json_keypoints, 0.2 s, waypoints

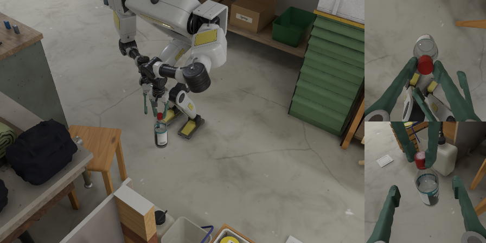R 413 140 516, 51 71 -49, 82 -58 1, 112. L 454 200 543, 0 0 -100, 32 -95 0, 33. Camera 1532 1168 1923, -57 -43 -70, -60 80 0
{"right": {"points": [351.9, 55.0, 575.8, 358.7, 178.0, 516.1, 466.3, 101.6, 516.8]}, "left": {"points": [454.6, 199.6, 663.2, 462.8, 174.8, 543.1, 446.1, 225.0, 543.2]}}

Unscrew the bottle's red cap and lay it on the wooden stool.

{"right": {"points": [359.3, 66.1, 559.3, 368.2, 187.7, 499.5, 471.7, 114.1, 500.2]}, "left": {"points": [454.5, 199.5, 664.5, 457.7, 189.9, 544.4, 451.2, 209.7, 544.5]}}
